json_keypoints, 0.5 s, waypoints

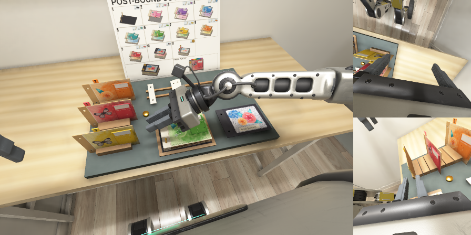R 351 -16 898, 4 88 -47, 98 -14 -17, 20. L 280 270 1000, 0 0 -100, 0 100 0, 110. Base. Head -15 54. Camera 110 -19 1247, 56 -15 -81, -26 -96 0
{"right": {"points": [345.6, -121.7, 955.0, 331.5, -13.4, 901.6, 370.4, -19.0, 894.8]}, "left": {"points": [280.1, 269.8, 1119.8, 280.3, 334.9, 999.8, 280.1, 204.9, 999.8]}, "base": [0.0, 0.0, 0.000], "head": [-0.268, 0.947]}

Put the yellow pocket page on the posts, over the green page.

{"right": {"points": [345.5, -103.0, 932.2, 331.7, 10.5, 890.7, 371.6, 8.3, 890.6]}, "left": {"points": [280.1, 269.7, 1119.8, 280.4, 334.8, 999.8, 280.1, 204.8, 999.7]}, "head": [-0.265, 0.947]}
